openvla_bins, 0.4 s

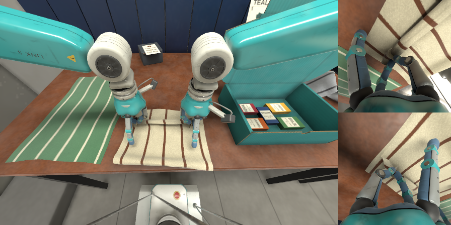R 76 30 380, 0 61 79, -100 -2 2, 0, tips 0 -6 124, 83 0 119, 0 7 124, -75 0 122. L -109 28 382, -1 62 78, 100 3 -1, 0, tips 0 5 123, 76 0 122, 0 -6 123, -75 0 122. Base. Head 0 52. Camera 352, 0 -61 -79

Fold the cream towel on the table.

128 115 144 129 128 128 0 128 128 128 128 128 128 128 128 128 128 128 128 128 116 145 128 128 128 0 128 128 128 128 128 128 128 128 128 128 128 128 128 128 128 128 128
